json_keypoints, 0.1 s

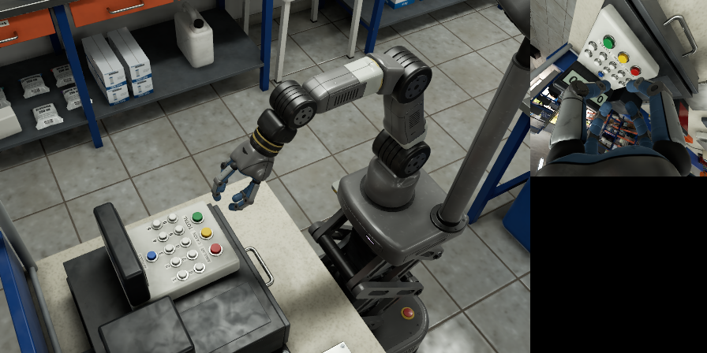R 498 22 248, 58 0 -81, -1 100 0, 34, tips 0 -24 123, 23 0 123, 0 23 123, -23 0 123. Camera 776 613 1091, -33 -55 -77, -87 48 3
{"arm": {"points": [428.7, 21.3, 346.1, 498.6, -5.4, 248.4, 498.2, 48.6, 248.3], "thumb": [0.0, -24.1, 123.3], "index": [23.3, 0.0, 122.9], "middle": [0.0, 23.3, 122.9], "ring": [-23.3, 0.0, 122.9]}}

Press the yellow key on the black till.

{"arm": {"points": [450.6, 15.6, 329.2, 520.5, -11.5, 231.6, 520.2, 43.4, 231.6], "index": [23.8, 0.0, 122.7], "middle": [0.0, 23.9, 122.7], "ring": [-23.9, 0.0, 122.7]}}
